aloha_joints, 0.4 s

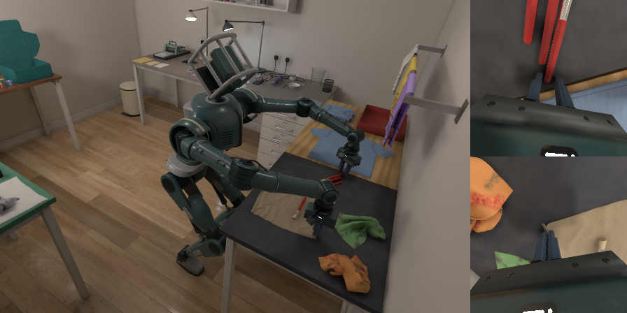R joints 98 21 -113 62 -74 73 127, 599 -157 782, 4 3 -100, -100 0 -4, 2. L joints 90 35 -99 56 95 -83 -102, 601 308 779, 0 0 -100, -84 54 0, 26. Torso joints 250. Base. Camera 635 -940 1592, -38 73 -57, 86 50 6
[1.576, 0.618, -1.728, 0.974, 1.664, -1.443, -1.787, 0.23, 1.706, 0.370, -1.973, 1.075, -1.288, 1.272, 2.219, 0.02, 0.250, 0.000, 0.000, 0.000]

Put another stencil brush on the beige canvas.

[1.565, 0.618, -1.727, 0.971, 1.661, -1.433, -1.789, 0.23, 1.706, 0.369, -1.973, 1.075, -1.287, 1.273, 2.218, 0.00, 0.250, 0.000, 0.000, 0.000]
